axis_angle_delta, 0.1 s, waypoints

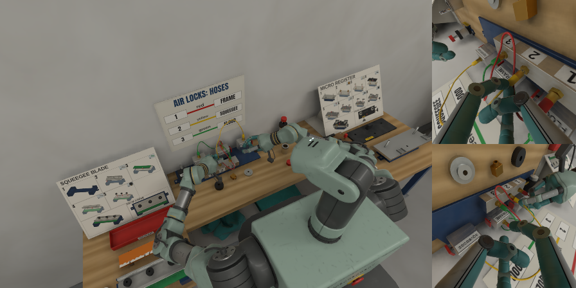R 585 -102 131, 47 70 -54, 31 45 84, 29, tips 0 29 102, 16 9 147, -17 10 146. L 625 35 96, 54 -69 -48, -29 38 -88, 14, tips 0 -28 102, 7 5 142, -6 6 142. Base. Camera -98 246 986, 67 -19 -72, -39 -92 -11

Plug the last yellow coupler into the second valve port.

right position: 0.1 0.0 0.0; rotation: -0.59 -0.07 -0.80 0.3; gripper: 2.7; thumb: 0.0 0.0 0.0; index: 0.1 0.0 -0.1; middle: 0.0 0.0 0.0
left position: -0.2 0.2 -1.2; rotation: 0.91 0.42 0.09 0.7; gripper: 1.8; thumb: 0.0 0.0 -0.1; index: -1.3 0.4 -0.8; middle: 1.3 0.4 -0.9
base: 0.0 0.0 0.0
